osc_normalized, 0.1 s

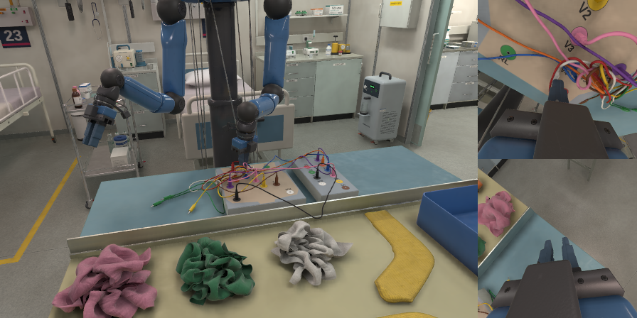R 431 -533 253, 45 -40 -80, -66 -75 0, 21. L 380 -17 78, -12 -8 -99, 54 -84 0, 0. Base. Camera 1483 -238 630, -89 17 -42, 20 98 -3

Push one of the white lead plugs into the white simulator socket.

[0.000, 0.000, 0.000, 0.000, 0.000, 0.000, 0.56, 0.020, -0.037, 0.019, 0.000, 0.000, 0.000, 1.00, 0.000, 0.001, 0.002]
